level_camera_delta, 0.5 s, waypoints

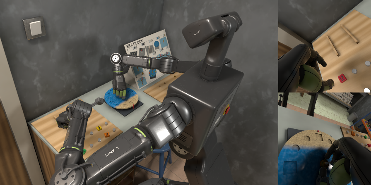R -27 828 1022, -1 100 -1, 26 -1 -97, 11, tips 18 28 106, 17 66 107, 7 44 71, -10 41 63, -21 39 57. L -224 748 673, 1 100 1, 74 0 -68, 21, tips 15 -22 125, 15 -71 126, 7 -44 74, -10 -40 66, -22 -39 59. Base. Camera 864, 6 61 79, 100 -9 0

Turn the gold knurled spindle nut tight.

R501500501501498500499t500501500i500498500m500500503r500500503l501500503 L501499500500500500499t500500500i501500500r500500500l500500500 B500500500
